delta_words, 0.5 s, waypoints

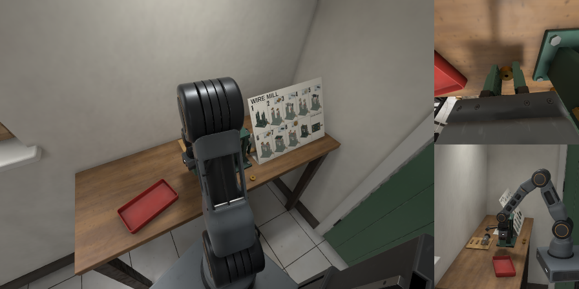R -80 631 471, 1 100 0, 82 -1 58, 23. Base. Head -45 46. Camera 1443, 0 72 70, 100 0 0

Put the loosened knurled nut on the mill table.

R down 36 cw 8 close 23 B500500500
